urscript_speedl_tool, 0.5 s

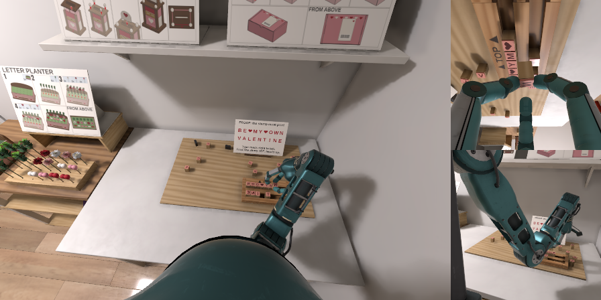R 195 607 337, -41 91 4, -55 -21 -81, 25, tips 0 -17 152, 17 10 153, -22 13 153. Base. Camera 725, 0 76 64, 100 0 0

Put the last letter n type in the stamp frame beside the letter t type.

speedl(in_tool([0.050, 0.005, 0.061, -0.02, -0.15, -0.06]), a=5)
rq_move(238)
set_thumb([0.000, 0.000, 0.000])
set_index([0.000, 0.000, 0.000])
set_middle([0.000, 0.000, 0.000])
set_base([0.000, 0.000, 0.000])
